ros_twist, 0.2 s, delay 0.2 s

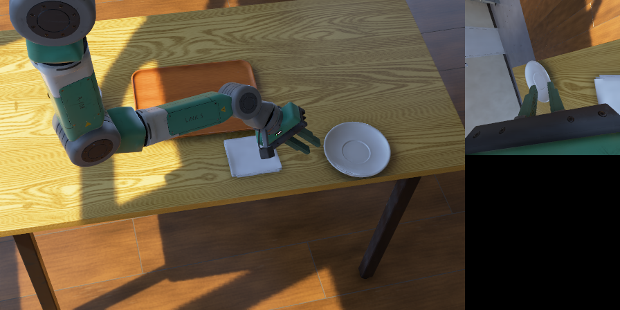R 486 92 89, 74 -15 -65, -66 -1 -75, 21. Base. Camera 75 -807 1438, 14 55 -82, 98 -18 5

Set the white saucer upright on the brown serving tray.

twist: {linear: {x: 0.022, y: 0.026, z: -0.029}, angular: {x: 0.10, y: -0.09, z: 0.00}}
gripper: {position: 0.021}
cmd_vel: {linear: {x: 0.000, y: 0.000}, angular: {z: 0.00}}
